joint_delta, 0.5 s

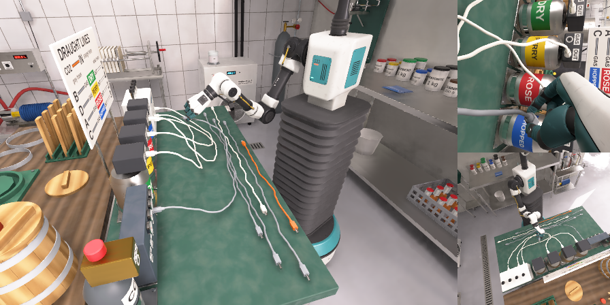R joints 21 9 114 -3 -79 -46, 545 -335 976, 35 -60 -72, 86 51 -1, 4, tips 9 33 123, 17 58 125, 7 45 63, -10 43 56, -22 41 51. Torso joints 344. Base. Camera 987 562 1444, -50 -66 -56, -80 60 -1

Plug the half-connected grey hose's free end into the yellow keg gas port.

R646398399562467332496t511534485i505467482m500500500r500500500l501499500 B500500500
